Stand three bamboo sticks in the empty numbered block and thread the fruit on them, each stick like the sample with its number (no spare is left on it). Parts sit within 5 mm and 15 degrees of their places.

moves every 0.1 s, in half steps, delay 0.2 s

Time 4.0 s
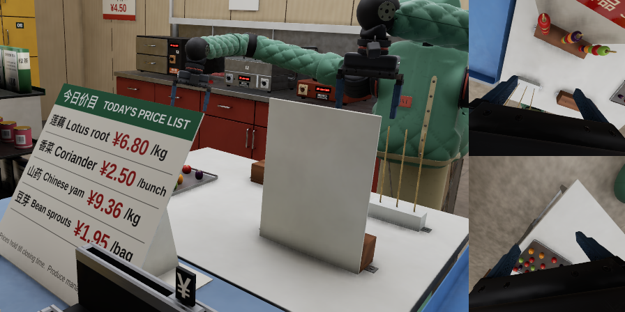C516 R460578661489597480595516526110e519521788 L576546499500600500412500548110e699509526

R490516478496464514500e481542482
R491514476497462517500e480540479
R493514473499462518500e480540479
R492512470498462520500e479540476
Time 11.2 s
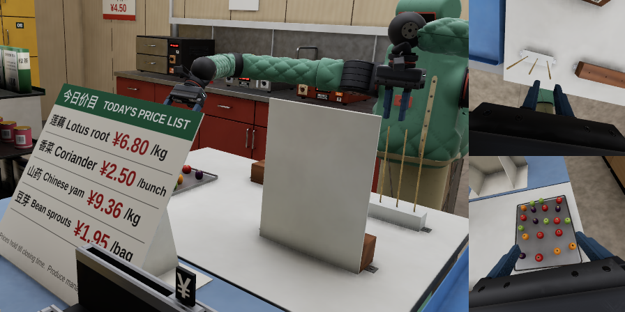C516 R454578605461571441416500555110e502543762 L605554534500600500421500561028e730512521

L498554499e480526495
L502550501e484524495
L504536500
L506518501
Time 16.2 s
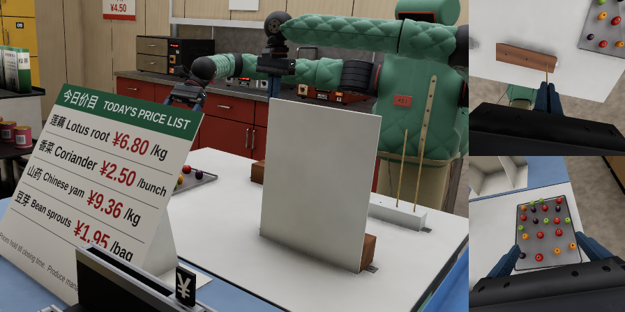C516 R454578605461571441416500555110e502543761 L532556591499600500421500562003e653507550

L511482497
L517486494
L515492495
L509496496
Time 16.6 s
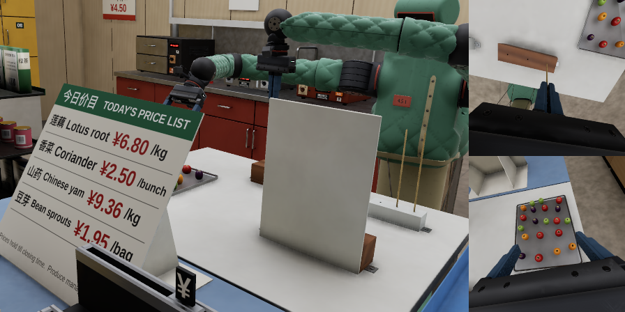C516 R454578605462571441416500555110e502543761 L533554590500600500421500562003e654506550

L505498499
hold
hold
hold
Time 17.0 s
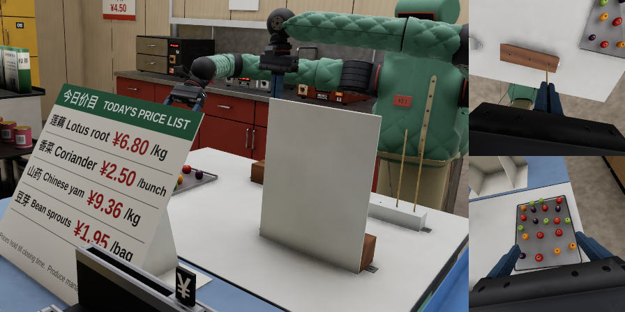C516 R454578605461571441416500555110e502543762 L534554589500600500421500562003e655506549

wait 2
L499500506
L494502510
L494504510
L499504506
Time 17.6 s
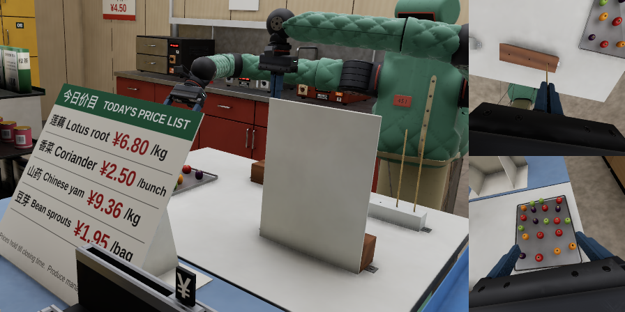C516 R454578605461571441416500555110e502543762 L533554590500600500421500562003e655506549

L503506502e485508510
L504508500
L504504500
hold
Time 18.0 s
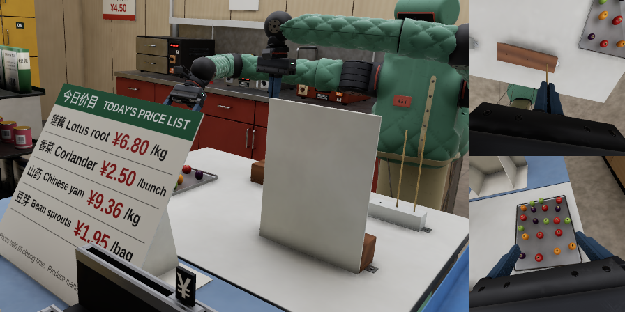C516 R454578605461571441416500555110e502543762 L533556591500600500421500562003e654506550

hold
L503512502
L503530502
L503542499
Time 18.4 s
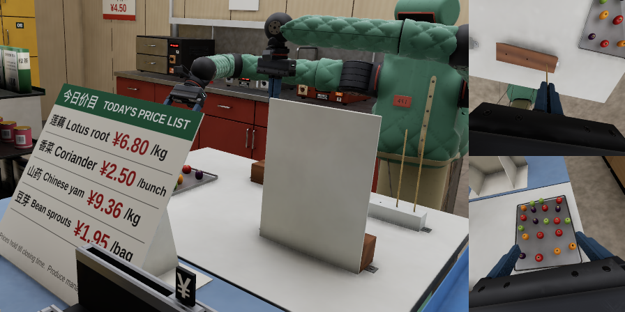C516 R454578605461571441416500555110e502543762 L533557591500600500421500562003e654506550

L503544499
L504532500
L503516502500500500525
L503506502
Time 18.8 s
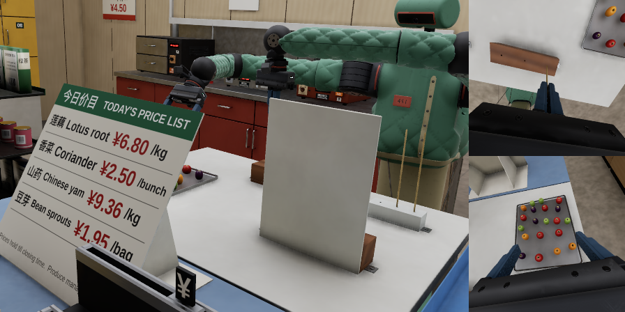C516 R454578605462571441416500555110e502543761 L533567590500600500421500562003e653512549

hold
hold
hold
hold
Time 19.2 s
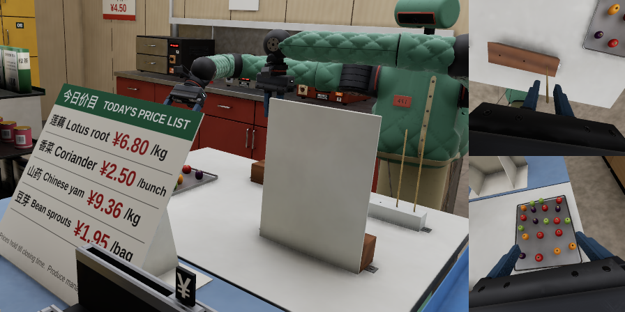C516 R454578605461571441416500555110e502543762 L533568591500600500421500562028e653512548

hold
hold
L503474502
L504448500
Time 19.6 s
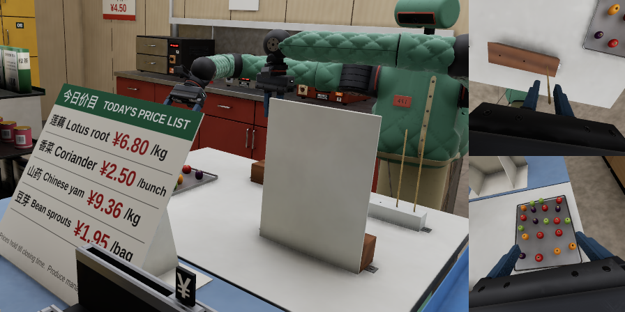C516 R454578605461571441416500555110e502543762 L533568591500600500421500562028e653512548

L510426494
L523418486
L548442463
L574474442e556494461
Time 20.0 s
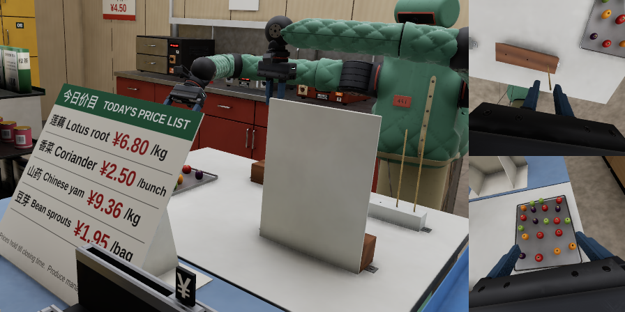C516 R454578605461571441416500555110e502543762 L534557590500600500421500562028e654508549

L586496430e568504452
L589500430e570512453
L586500435e570514458
L586498435e572512461
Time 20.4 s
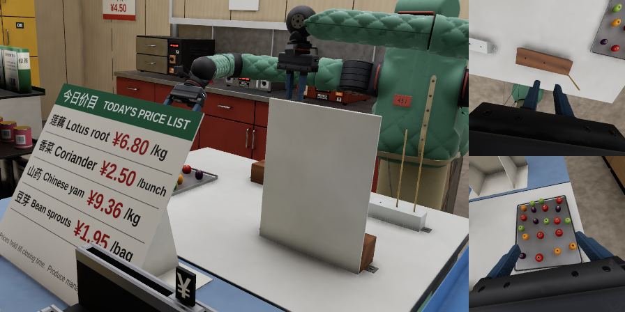C516 R454578605461571441416500555110e502543761 L549552577499600500421500562028e669504541

L583500435e573514464
L585500432
L588500431
L588502431
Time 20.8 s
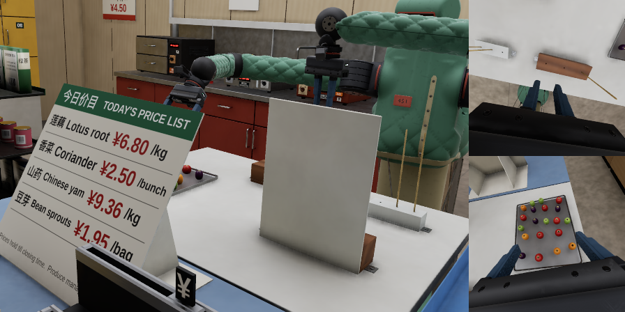C516 R454578605461571441416500555110e502543762 L570553560499600500421500562028e693506529

L586502430e574516477
L585500432e574514481
L586498435e575514484
L584500434e571518486
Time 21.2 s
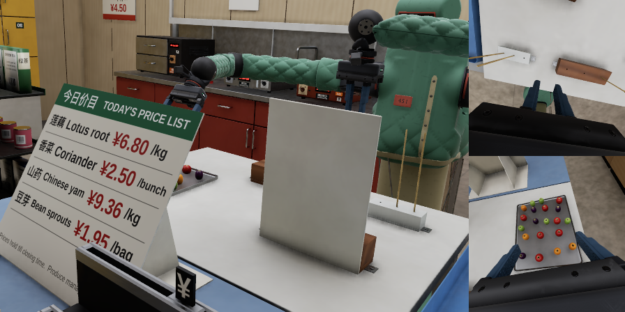C516 R454578605461571441416500555110e502543762 L588553545499600500421500562028e714509523

L580500436e567518489
L571502444e556518492
L556500457e540512496
L541500471
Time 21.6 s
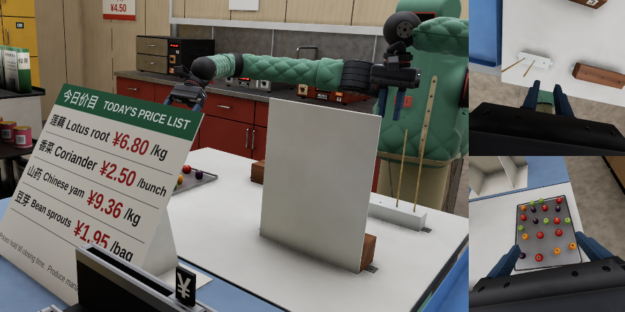C516 R454578605461571441416500555110e502543762 L605554531499600500421500562028e732511521

L526498483
L515496490
hold
L505498499
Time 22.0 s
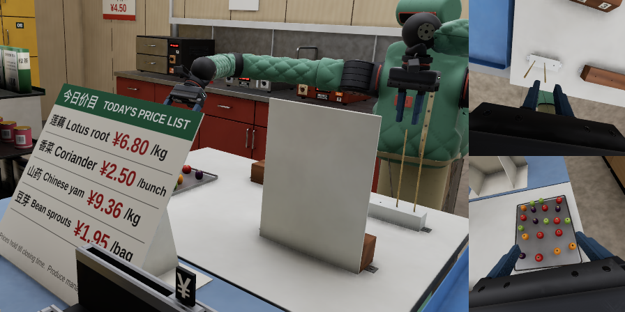C516 R454578605461571441416500555110e502543762 L611554526500600500421500562028e738512521

hold
hold
hold
hold
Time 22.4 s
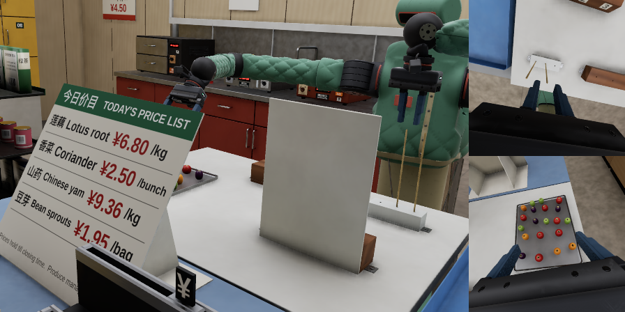C516 R454578605461571441416500555110e502543762 L612554525500600500421500562028e738512521

L503512502499500497500
L503532502501500494500
L503546499
L503552499501500498500
L504548500
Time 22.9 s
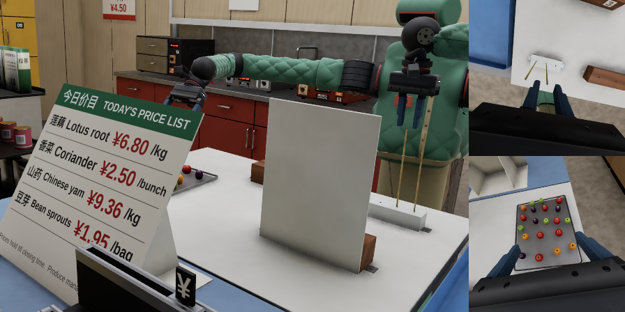C516 R454578605461571441416500555110e502543762 L612559526503600500421502562028e737515520

L506538501
L503518502
L503504502
hold
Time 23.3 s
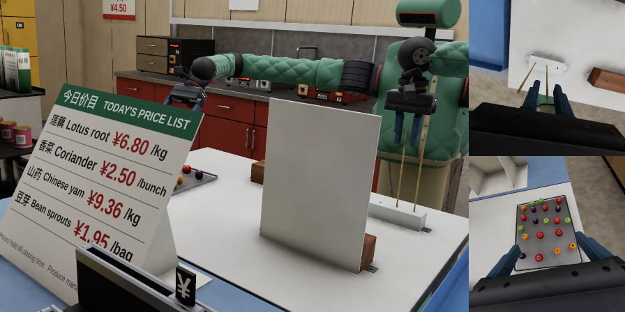C516 R454578605461571441416500555110e502543762 L612569525503600501421502562028e737520519

L503496499500500500472
L503498499
hold
hold
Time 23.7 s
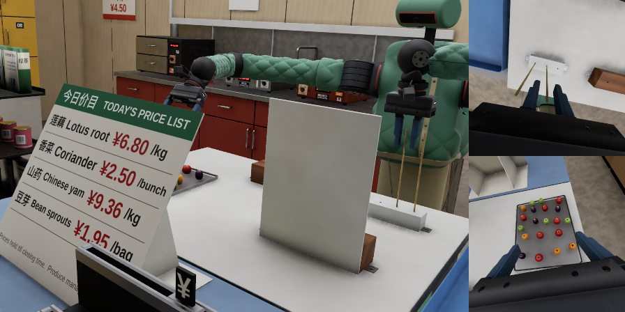C516 R454578605461571441416500555110e502543762 L612570525503600501421502562009e737520519

hold
hold
L503474502e485486502
L501446503
L498422503
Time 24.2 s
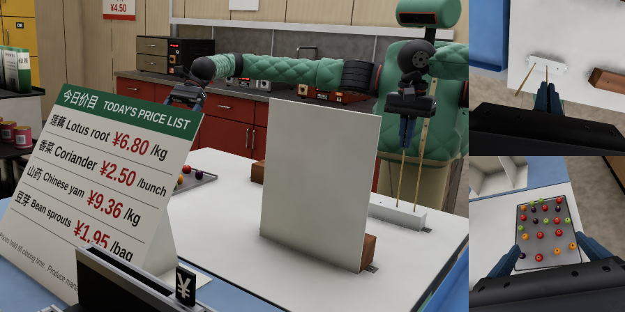C516 R454578605461571441416500555110e502543762 L612568525503600501421502562003e737518519

L489412510
L464432532
L437460555e418476509
L422484568499500502500e407480512
